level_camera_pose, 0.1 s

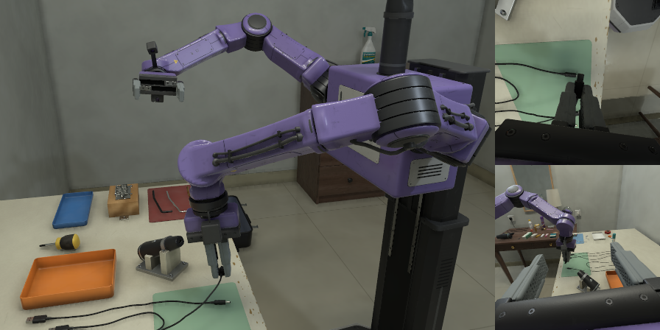R -213 226 1040, 23 7 -97, -97 -11 -23, 94. L -50 484 690, 14 99 -5, 99 -13 1, 12. Camera 1386, 0 37 93, 100 0 0
R447557510523507403403489477094 L488621423514599495599487501012

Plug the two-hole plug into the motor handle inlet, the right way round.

L485619426516598492597486521000
